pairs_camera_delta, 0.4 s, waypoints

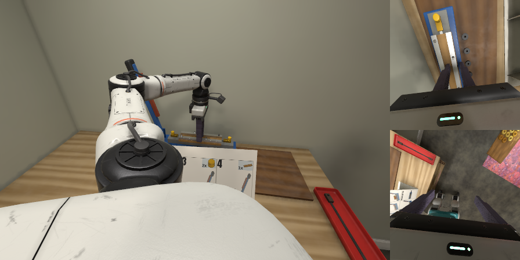R 372 140 -23, 0 85 53, 18 52 -83, 128. L 23 31 795, 0 85 53, -22 52 -83, 30. Base. Head 80 32. Camera 566, 0 -85 -53

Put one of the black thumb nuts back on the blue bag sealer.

R: position x=+0 y=+1 z=-1 | L: position x=+11 y=+15 z=-45 rotation rx=+0.1 ry=+30.3 rz=+18.9 grip=+10 | base forward=+0 left=+0 turn_left=+0.0
